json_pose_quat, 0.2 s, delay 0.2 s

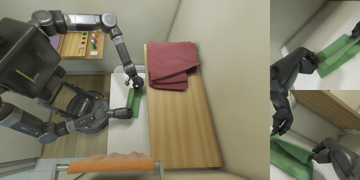R 545 20 73, 53 35 -77, 76 19 62, 0, tips 17 39 126, 23 51 126, 4 49 126, -13 47 122, -28 49 109. L 522 201 74, -22 -13 -97, -97 -2 23, 0, tips 15 -44 123, 26 -58 126, 5 -46 121, -10 -43 56, -22 -42 51. Base. Camera 617 -182 987, -10 38 -92, 95 31 3
{"right": {"position": [0.545, 0.020, 0.073], "rotation": [0.123, 0.551, 0.763, 0.315], "gripper": 0.000, "thumb": [0.017, 0.039, 0.126], "index": [0.023, 0.051, 0.126], "middle": [0.004, 0.049, 0.126], "ring": [-0.013, 0.047, 0.122], "little": [-0.028, 0.049, 0.109]}, "left": {"position": [0.522, 0.201, 0.074], "rotation": [0.127, 0.714, -0.687, -0.035], "gripper": 0.000, "thumb": [0.015, -0.044, 0.123], "index": [0.026, -0.058, 0.126], "middle": [0.005, -0.046, 0.121], "ring": [-0.010, -0.043, 0.056], "little": [-0.022, -0.042, 0.051]}, "base": [0.000, 0.000, 0.000]}

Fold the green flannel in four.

{"right": {"position": [0.516, 0.019, 0.053], "rotation": [0.133, 0.548, 0.761, 0.321], "thumb": [0.019, 0.072, 0.110], "index": [0.019, 0.032, 0.118], "middle": [0.005, 0.040, 0.121]}, "left": {"position": [0.498, 0.200, 0.059], "rotation": [0.140, 0.712, -0.685, -0.068], "thumb": [0.018, -0.063, 0.113], "index": [0.021, -0.043, 0.120], "middle": [0.005, -0.044, 0.120], "ring": [-0.010, -0.044, 0.056], "little": [-0.021, -0.042, 0.051]}}
